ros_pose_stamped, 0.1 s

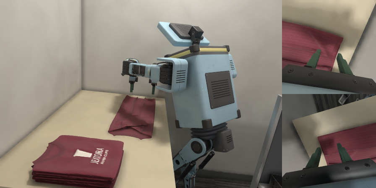R 498 -55 89, 1 -1 -100, -74 67 -1, 50. L 618 83 90, 0 0 -100, 74 -67 0, 50. Base. Camera -763 1086 617, 74 -59 -31, -60 -80 9
right_pose: {position: {x: 0.4982, y: -0.0550, z: 0.0893}, orientation: {x: -0.406, y: 0.914, z: -0.004, w: 0.001}}
right_gripper: {position: 0.0498}
left_pose: {position: {x: 0.6182, y: 0.0830, z: 0.0896}, orientation: {x: 0.913, y: 0.408, z: 0.001, w: 0.002}}
left_gripper: {position: 0.0504}
base: {forward: 0.0000, left: 0.0000, turn_left: 0.000}

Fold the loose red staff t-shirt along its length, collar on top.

right_pose: {position: {x: 0.5002, y: -0.0545, z: 0.0854}, orientation: {x: -0.406, y: 0.914, z: -0.004, w: 0.001}}
left_pose: {position: {x: 0.6202, y: 0.0830, z: 0.0856}, orientation: {x: 0.913, y: 0.408, z: 0.001, w: 0.002}}
